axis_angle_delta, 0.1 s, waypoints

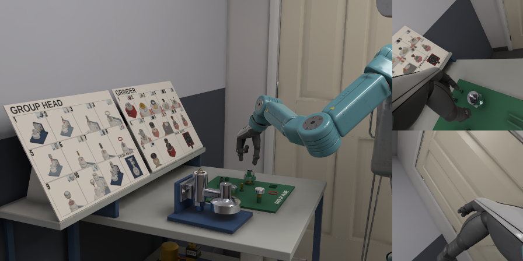R 311 -464 362, 94 33 -1, 32 -89 32, 96, tips 15 -12 123, 21 106 124, 4 106 125. L 499 274 102, -1 0 -100, -97 24 1, 33, tips 15 -14 124, 15 -80 126, 6 -44 74. Base. Camera -304 1555 485, 62 -76 -19, -78 -63 1

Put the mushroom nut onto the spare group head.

right position: 0.0 0.0 0.0
left position: 0.0 -0.7 -1.1; rotation: -0.26 -0.25 -0.93 1.4; gripper: 3.3; thumb: -0.1 0.0 0.0; index: 0.0 -0.1 0.0; middle: 0.0 0.0 0.1
base: 0.0 0.1 0.0
